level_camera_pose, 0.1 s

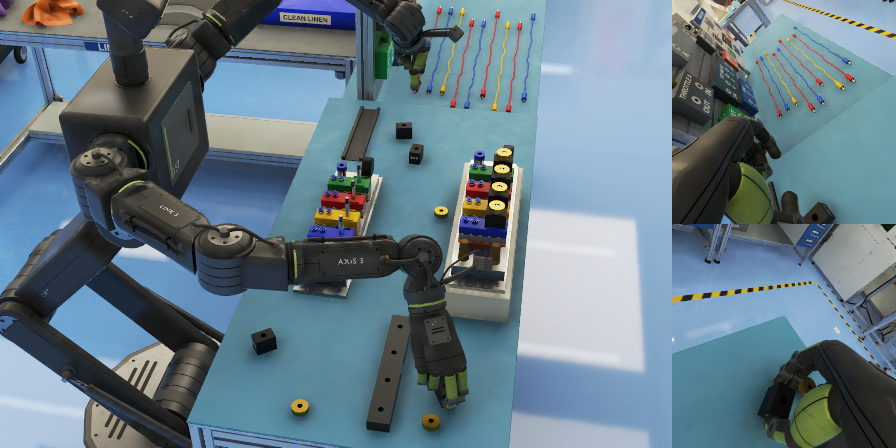R 139 1097 967, 0 100 1, 25 1 -97, 31, tips 16 24 124, 24 70 125, 6 70 125, -10 41 56, -22 42 51. L 152 990 1763, 1 100 3, -24 3 -97, 24, tips 17 -20 106, 16 -74 107, 7 -44 74, -10 -40 66, -21 -39 60. Base. Camera 1122, -2 62 79, 100 3 0
R535774492500600501525501403031t500500500i500500500m500500500r500500500l500500500 L538748691501600503476503403024t500500500i500500500m500500500r500500500l500500500 B500500500

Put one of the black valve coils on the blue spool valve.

R534770493500600501527501404016t501516496i499492498m499493497r499502499 Lm500500499l500500499
